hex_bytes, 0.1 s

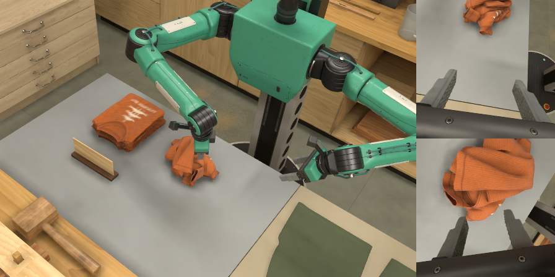R 62 1150 1069, 3 95 31, -5 -31 95, 51. L 344 1074 931, -59 71 39, 57 1 82, 80. Base. Camera 1304, 6 72 70, 100 -8 0

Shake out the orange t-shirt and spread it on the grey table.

7A477A8737B57F585E88C80080080080080080045A800800800
